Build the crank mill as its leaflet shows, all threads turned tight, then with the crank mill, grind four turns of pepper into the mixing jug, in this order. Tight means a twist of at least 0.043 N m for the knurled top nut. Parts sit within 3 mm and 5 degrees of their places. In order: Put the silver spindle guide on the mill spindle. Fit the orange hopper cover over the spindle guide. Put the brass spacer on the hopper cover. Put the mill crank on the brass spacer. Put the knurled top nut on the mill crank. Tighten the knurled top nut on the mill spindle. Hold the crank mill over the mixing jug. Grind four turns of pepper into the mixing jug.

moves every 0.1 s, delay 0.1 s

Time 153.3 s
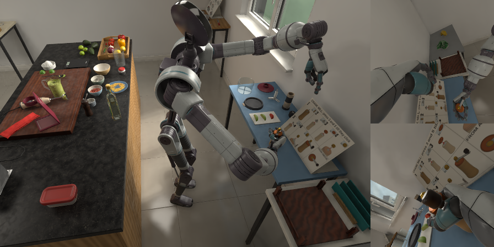C544 R652774517488503599599509512013t521543653i530587655m506566654e567709396 L661665497493599512450486585000t544404617i540364650m507450580e625667606

Rt502521492i500484496m501492496
Rt503521492i500486496m501492496
Rt502519492i500489496m501492496
Rt502519492i500491497m500492496
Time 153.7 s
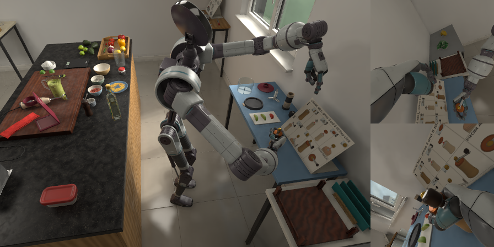C544 R652774517488503599599509512000t523553649i530575652m506561652e567709396 L661665497493599512450486585000t544404617i540364650m507450580e625667606

hold
hold
hold
hold
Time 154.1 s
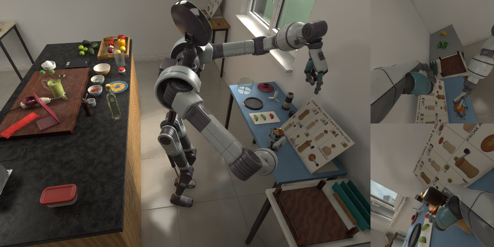C544 R652774517488503599599508512000t523555649i530573651m505560651e567709396 L661665497493599512450486585000t544404617i540364650m507450580e625667606

hold
hold
R500498500
R500495500
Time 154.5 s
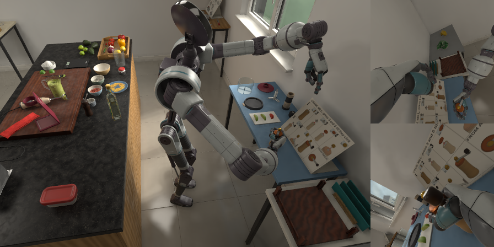C544 R652774517488503599599508512000t523555649i530573651m505559651e567709396 L661665497493599512450486585000t544404617i540364650m507450580e625667606

R500488500
R501480500
R501472500
R500465499
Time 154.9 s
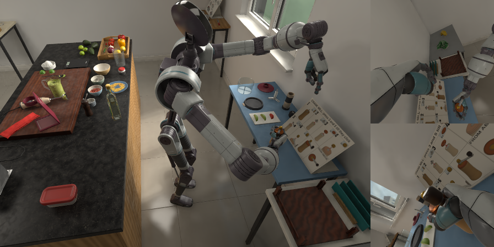C544 R652769517488503599599509512000t523555649i530573651m505559651e567707395 L661665497493599512450486585000t544404617i540364650m507450580e625667606

R501457497t501516494e495474487
R503452496499501500500e495470487
R504449495
R503448495
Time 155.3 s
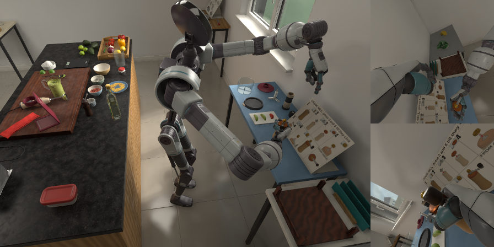C544 R653750516489503599599509511000t523554649i530573651m505559651e564697389 L661665497493599512450486585000t544404617i540364650m507450580e625666606

R504447494
R505447494499500499500
R505447493t500516493m502493496
R505447494
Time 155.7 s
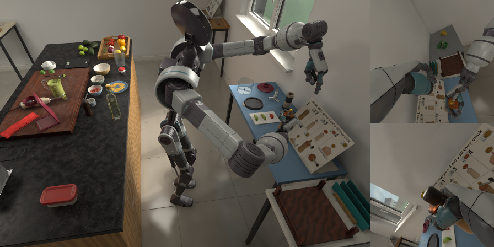C544 R655729514489503599599509510000t523554649i530573651m505559651e561684384 L661665497493599512450486585000t544404617i540364650m507450580e625666606

R505447494499501500500e494463494 L499500500
R505449494e494464495
R503454495e495467497
R503462496e496471498
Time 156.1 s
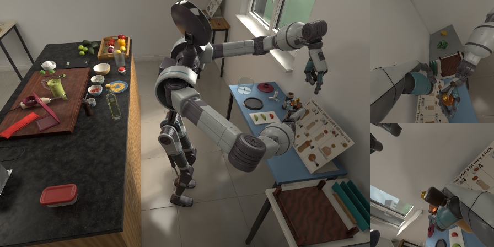C544 R657707511490503599599509509000t523554648i530572651m508559651e559670381 L661665497493599512450486585000t544404617i540364650m507450580e625666606

R503472497e497478500
R502482498e498485500
R500490499e499491500
Re500496500
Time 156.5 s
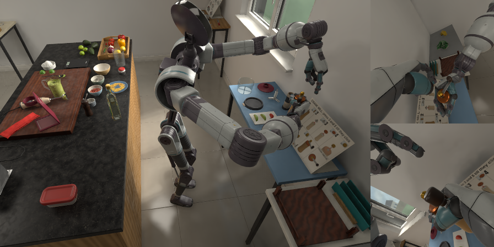C544 R657696510490504599599509510000t523554648i530572651m508559651e557661381 L661665497493599512450486585000t544404617i540364650m507450580e625666606

R500499500e500498500
Re500498501
Re500498501
Re500498500
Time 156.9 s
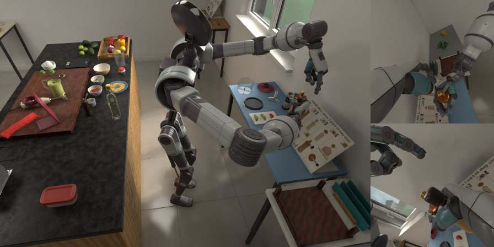C544 R657696510490504599599509510000t523554648i530572651m508559651e557661381 L661665497493599512450486585000t544404617i540364650m507450580e625667606

Re500498500
Re500499500
Rt499515494e500497500
Re500498500
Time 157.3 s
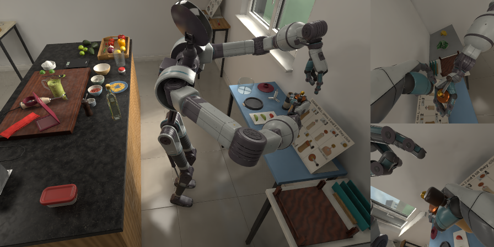C544 R657696510490503599599509510000t523554648i530572651m508559651e557661381 L661665497493599512450486585000t544404617i540364650m507450580e625666606

Re500498500
Re499497500 B500500501
Re500498501 B501501506
Re500498500 B502503513
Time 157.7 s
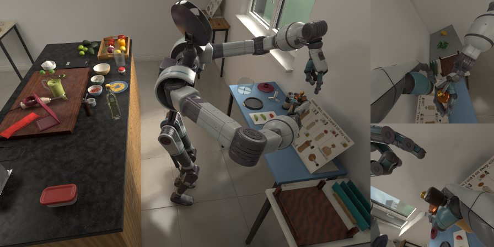C544 R657696510490504599599509510000t523554648i530572651m508559651e557661381 L661665498493599512450486585000t544404617i540364650m507450580e625666606

Re500498500 B503504520
Re500498500 B504505526
Re500497500 B504506532
Re500497500 B505508539
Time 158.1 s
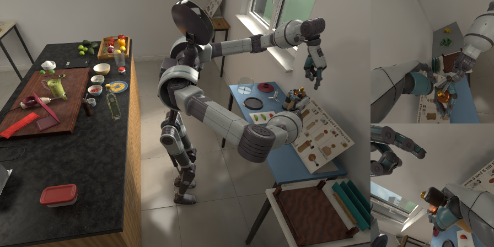C544 R660696522484503599598509516000t523554648i530572651m508559651e566661386 L664665510492599512444486582000t544404617i540364650m507450580e622667614

Re500498500 B506509545
Re500498500 B507510551
R500499501499501500500t499514495m499492496e499498500 B508511556
R500501501e500499500 B508512561
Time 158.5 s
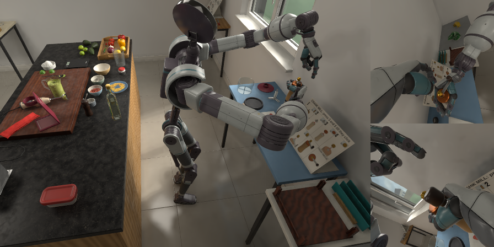C544 R663696548470503595595509529000t523554648i530572651m508559651e587661399 L669665536491599511434486574000t544404617i540364650m507450580e614666633

Re500498501 B509513566
B509514571
B510515574
B510516577
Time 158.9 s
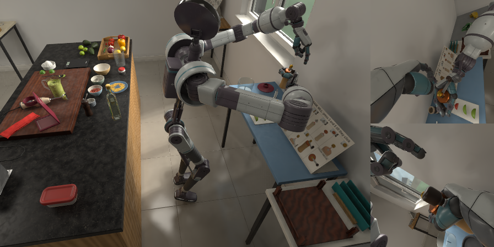C544 R661696586453503588588509547000t522554649i530572650m505557650e615661424 L669665576489599508421486559000t544404617i540364650m507450580e597666659

B510517581
B511517584
B511517585
B511518586
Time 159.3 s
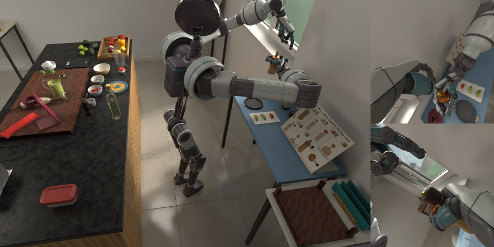C544 R649696631433503574574509567000t522554649i530572650m505557650e642660462 L659665623487599505409486538000t544404617i540364650m507450580e569667686

B511518587
B511518588
B511517588
B511517587
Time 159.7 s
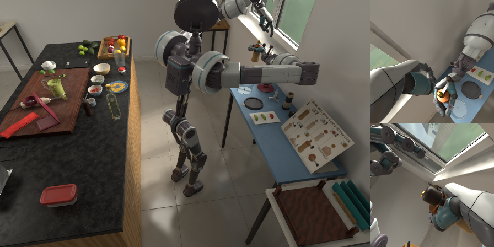C544 R624696674416503555555509583000t522554649i530572650m505557650e661660509 L636665669486599502402486514000t544404617i540364650m507450580e534667707

B511517586
B511517584
B511517581
B511516578
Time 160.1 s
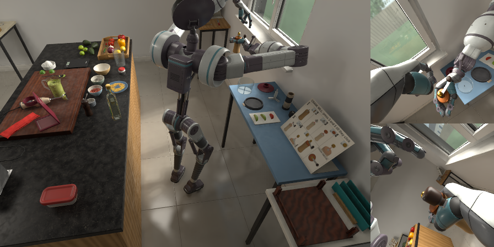C544 R591696709405503532532509594000t522554649i530572650m505557650e667660558 L603665706486599498402486489000t544404617i540364650m507450580e494667718

B510515576
B509514572
B509514568
B509513563
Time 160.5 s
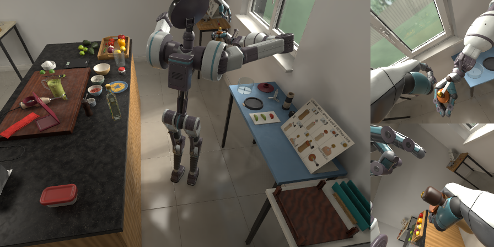C544 R555697731401504511511509599000t522554649i530572650m505557650e662660602 L568665732487599495406486468000t544404617i540364650m507450580e458667719

B508512558
B507510553
B506509547
R501498498500500500500 B506508541
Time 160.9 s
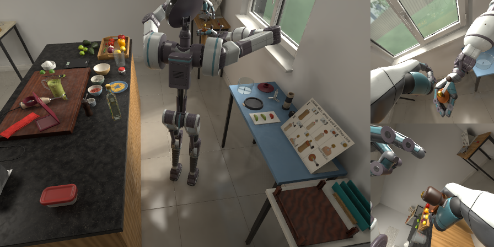C544 R524697743400504494494509599000t522554649i530572650m505557650e651661634 L537665746488599493413486453000t544404617i540364650m507450580e430667714

B505507535
R501499499 B504506529
B503504522
B502503515
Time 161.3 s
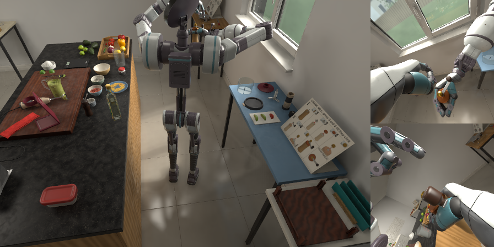C544 R506696747401503484485509598000t522554649i530572650m505557650e642661653 L518665751489599492418486445000t544404617i540364650m507450580e413667709

B501502509
B501501504
B501500505
B502499511
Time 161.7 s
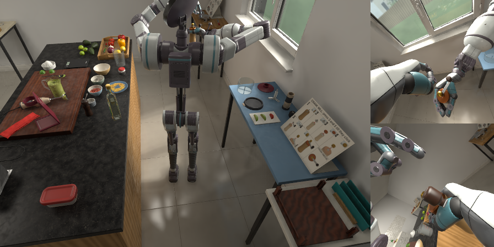C544 R502696748402503482482509598000t522554649i530572650m505557650e639661659 L514665752489599492419486443000t544404617i540364650m507450580e409667707

B504499518
B506500524
B507500530
B508499537
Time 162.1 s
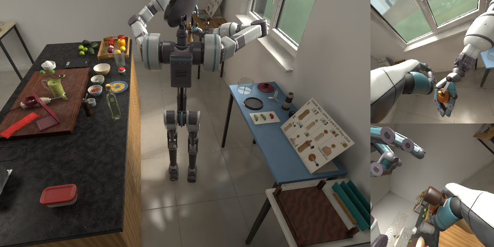C544 R493696750403503477477509597000t522554649i530572650m505557650e636661667 L505665754489599491423486438000t544404617i540364650m507450580e404666705

R499499500501500499500 B509499543
B510499548
B511499553
B512499558
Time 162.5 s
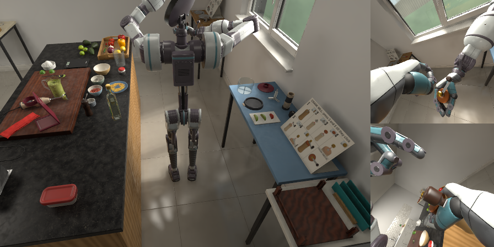C544 R472696752407503464464508593000t522554649i530572650m505557650e625661687 L483665758490599490431486429000t544404617i540364650m507450580e390667697

Rt498515494i500493498 B513500563
B514500567
B515499571
B516499575
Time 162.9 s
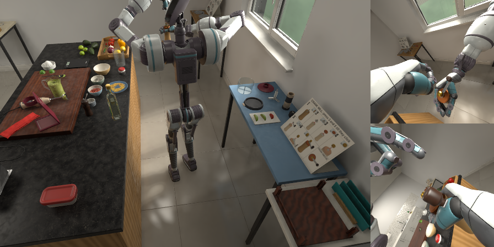C544 R441696751415503447448508585000t521554649i530571650m505557650e605661715 L451665759492599488446486417000t544404617i540364650m507450580e372667681

B517499578
B517499581
B518499583
B518499585
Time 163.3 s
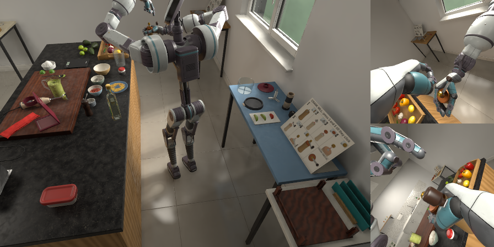C544 R405696742430503429429508570000t521554649i530571650m505557650e573661743 L413665752495599487466486407000t544404617i540364650m507450580e353667658

B518499586
B518500588
B519500588
B519499588
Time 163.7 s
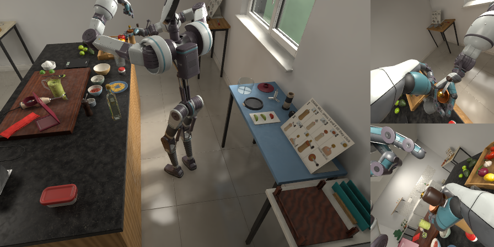C544 R368696722450503413414508550000t521554649i530571650m505557650e531661766 L373665734499599486491486401000t544404617i540364650m507450580e340667628

B519499588
B519499587
B518499586
B517499584
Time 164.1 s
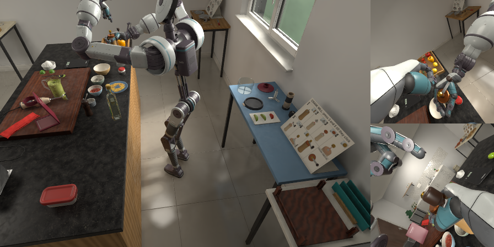C544 R338696693474503404404509526000t521554649i530571650m505557650e483661777 L339665706502599486516486402000t544404617i540364650m507450580e334667595

R501499499501501499500 B517499581
B517499578
B516499575
R501499500 B515499572
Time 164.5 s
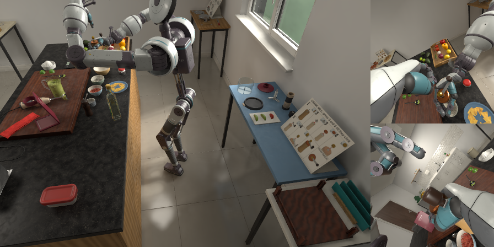C544 R317696660497504400400509504000t521554649i530571650m505557650e438661776 L315665673506599487539486409000t544404617i540364650m507450580e336667564

B515499568
B514500564
B513500559
B511499554
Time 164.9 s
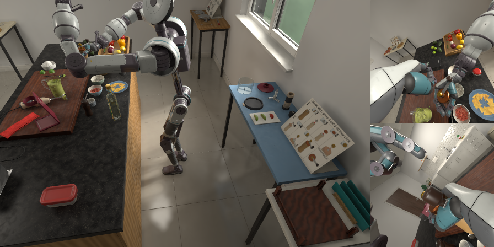C544 R306696630516503401402509484000t521554649i530571650m505557650e401661767 L302665642508599489556486418000t544404617i540364650m507450580e344667539

Rt499514495m501493496 B510499549
B509499543
B508499537
B507499531
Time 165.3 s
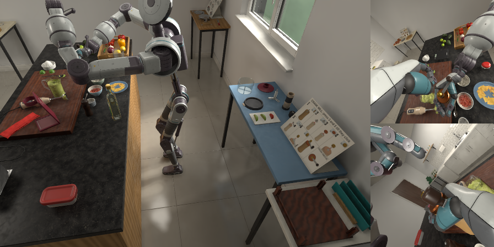C544 R302696608530504405405509471000t521553649i530571650m505557650e376661756 L296665619509599490567486427000t544404617i540364650m507450580e353667522

B505500526
B504500519
B503500513
hold
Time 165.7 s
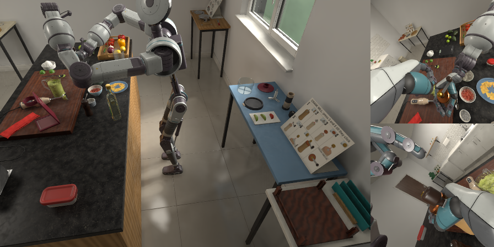C544 R301696596536504407407509464000t521553649i530571650m505557649e363661749 L294665607510599491572486432000t544404617i540364650m507450580e358667513

hold
hold
hold
hold
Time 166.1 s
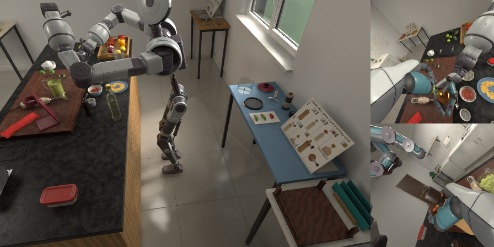C544 R301696596536503407407509464000t521553649i530571650m505557649e361661748 L294665607510599490572486432000t544404617i540364650m507450580e359667512

hold
R495499500 L494501501
R489499502 L488501503
R479500503500500500500 L482502505
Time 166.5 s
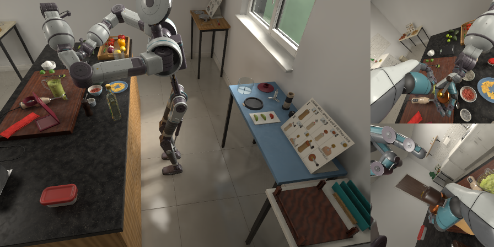C544 R300696596536504407407509464000t521553649i530571650m505557649e361661748 L293665607510599491572486432000t544404617i540364650m507450580e359667513

R470501504500500499500 L479503505
R462501504500500499500 L477504505
R457500505 L476504505
R455500505500500499500 L475504506
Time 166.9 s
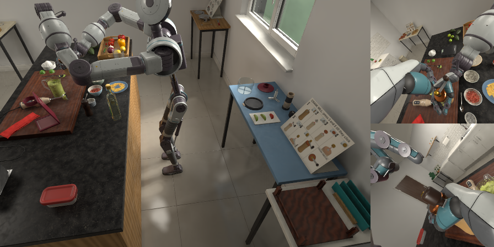C544 R286697598537502407407510464000t521553649i530571650m505557649e357657742 L284667609511599490572486432000t544404617i540364650m507450580e356666518

R455500505 L473504506
R458502505500501499500 L472505507
R461504505 L472507506
R466506504e487503477 L472509506
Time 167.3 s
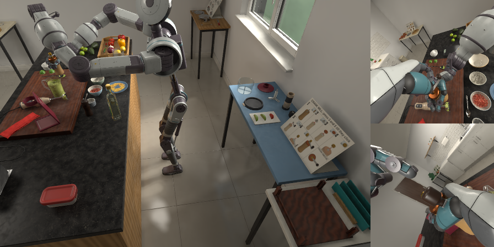C544 R268697599537500407408511463000t521553649i530571650m505557649e350654731 L272669611511599490572485432000t544404617i540364650m507450580e353665526

R471507503e488504479 L473511507
R476508503e490506482 L474513506
R481511503e491509485 L475515506
R484509502500501500500e493508487 L477512505
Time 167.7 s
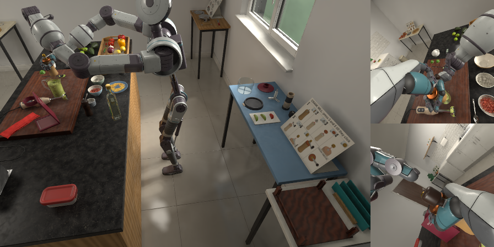C544 R256701601537500407408511463000t521553649i530571650m505557649e345656722 L260674614511599490572485432000t544404617i540364650m507450580e350664535

R486508501e494507488 L480511505
R490506501e495505492 L482508504
R494503501e497503495 L485507503
Re499500498 L492508502
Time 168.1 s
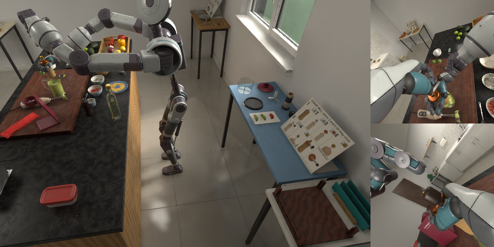C544 R250705601537500407408512464000t521553649i530571650m505557649e343660717 L252678616511599490572485432000t544404617i540364650m507450580e349664542

R500498501 L498510501
L501517500
R501501499 L501520499
L500517499
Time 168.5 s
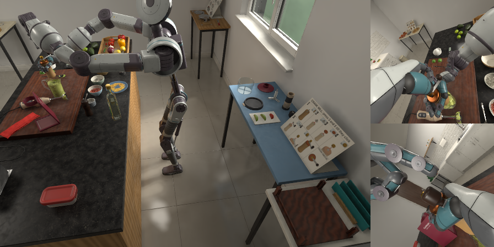C544 R250705602536500407407511464000t521553649i530571650m505557649e343660716 L251684616511599490572486432000t544404617i540364650m507450580e348666544

L500513500
L501508501
hold
hold
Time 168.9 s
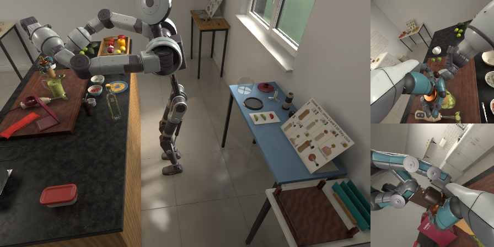C544 R250705601536500407407511464000t521553649i530571650m505557649e343660716 L250689616510599490572486432000t544404617i540364650m507450580e348670542

hold
L500501500
hold
L505500500
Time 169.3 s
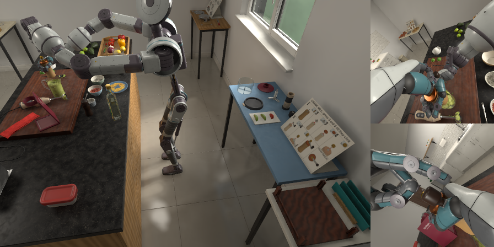C544 R250705601536500407407511464000t521553649i530571650m505557649e343660716 L250689616510599490572486432000t544404617i540364650m507450580e349670542

L514499501e502502485
L525499499e505506476
L533499494e508510470
L535498488e510510467
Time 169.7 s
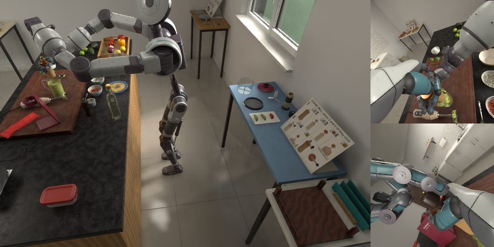C544 R250705602536500407407512464000t521553649i530571650m505557649e343661717 L257689616510599490572486432000t544404617i540363649m507450580e349672537

L533500481
L528502474
L521500469i500502501
L514500465
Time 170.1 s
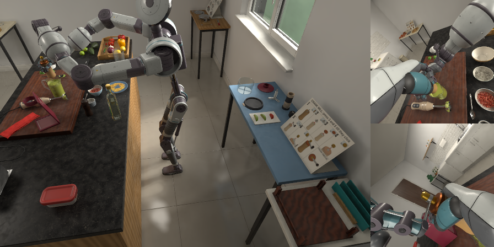C544 R250705601536500407407511464000t521553649i530571650m505557649e343661717 L270688608509599490572487432000t544404617i541363649m507450580e354676522

L507501462
L499500462i499503501
L491499463
L483500466e505495491
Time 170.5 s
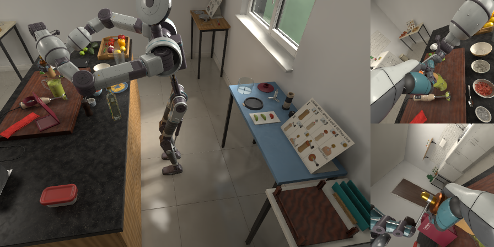C544 R250704601536500407407511464000t521553649i530571650m505556649e343660717 L272688592510599491572487432000t544404617i541364649m507450580e360679511

L476500471i499502501
L471499476
L467500483i498501501
L464500491i498500500
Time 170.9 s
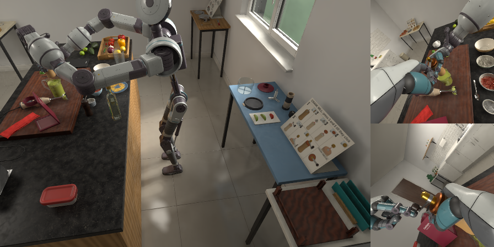C544 R250705601536500407407512464000t521553649i530571650m505556649e343660716 L262689580511599491572486432000t544404617i541366650m507450580e360676510

L462499499i498499500
L463499507i499498499
L465499515i499497499
L469499522i500496499
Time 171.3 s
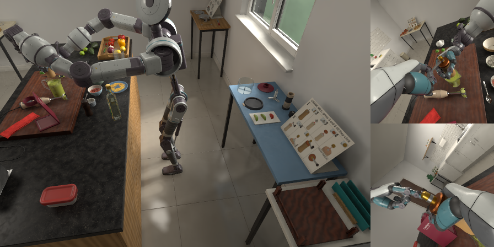C544 R250705602536500407407512464000t521553649i530571650m505556649e343660716 L246689580512599491572485432000t544404617i539367651m507450580e354671523

L474499528i500495498
L481499533
L488499537e494489533
L495499535i501496498e496493524
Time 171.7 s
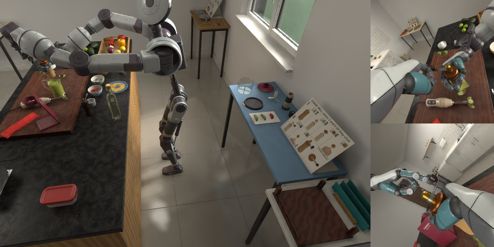C544 R250705602536499407407512464000t521553649i530571650m505556649e343660716 L236689592512599491572485432000t544404617i539365650m507450580e348665542

L501499529e498498514
L503498520e500501506
L502499509e500501501
Li502498500e501502500
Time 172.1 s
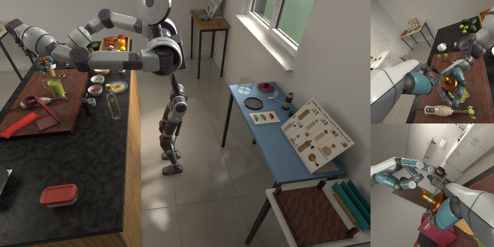C544 R250704602536499407407511464000t521553649i530571650m505556649e343660717 L236688602510599490572485432000t544404617i539363649m507450580e347663549

hold
Li502499500
L503500506i502499499
L506500514
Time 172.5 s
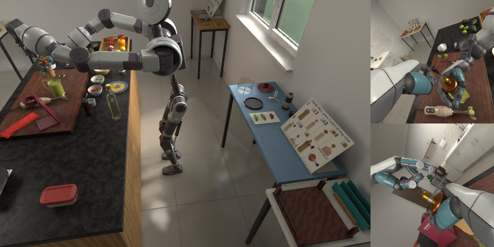C544 R250705601536499407407511464000t521553649i530571650m505556649e343660717 L236689602510599490572486432000t544404617i540362649m507450580e347663550

L512499522i501499500
L519499527i501500500
L526501526
L531500520i501499499
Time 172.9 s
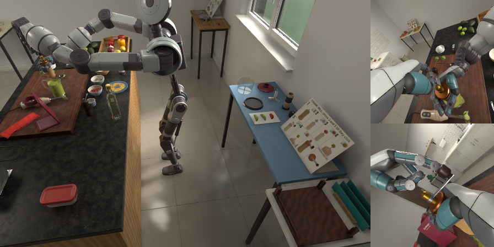C544 R250705602536499407407511465000t521553649i530571650m505556649e343661717 L242689612510599490572486432000t544404617i540363650m507450580e347666549

L535499512i501500500e505512472
L538500505e507511469
L539501497e508512467
L537499489e510512466
